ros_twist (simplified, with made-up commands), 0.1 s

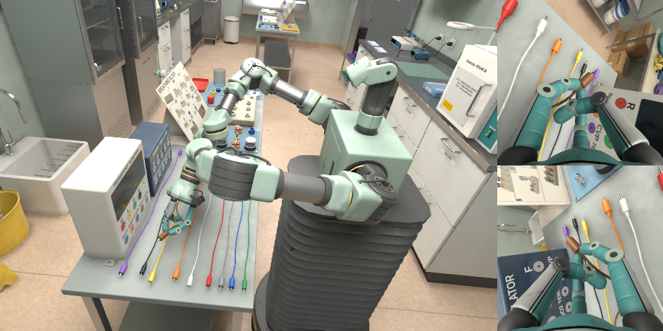R 567 -230 952, 37 -59 -72, -38 61 -69, 15, tips 0 28 102, 10 2 145, -8 1 144. L 571 217 951, 29 63 -72, 30 65 69, 16, tips 0 -29 103, 9 -3 145, -9 -3 145. Base. Camera 357 798 1614, 0 -82 -58, -100 -6 7

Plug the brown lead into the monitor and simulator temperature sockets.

right_twist: {linear: {x: 0.005, y: 0.062, z: 0.002}, angular: {x: 0.00, y: 0.00, z: 0.86}}
right_gripper: {position: 0.000}
right_thumb: {thumb_x: 0.000, thumb_y: 0.000, thumb_z: 0.000}
right_index: {index_x: 0.000, index_y: 0.000, index_z: 0.000}
right_middle: {middle_x: 0.000, middle_y: 0.000, middle_z: 0.000}
left_twist: {linear: {x: 0.008, y: -0.090, z: 0.002}, angular: {x: 0.02, y: -0.03, z: -0.93}}
left_gripper: {position: 0.000}
left_thumb: {thumb_x: 0.000, thumb_y: 0.000, thumb_z: 0.000}
left_index: {index_x: 0.000, index_y: 0.000, index_z: 0.000}
left_middle: {middle_x: 0.000, middle_y: 0.000, middle_z: 0.000}
cmd_vel: {linear: {x: 0.000, y: 0.000}, angular: {z: 0.00}}
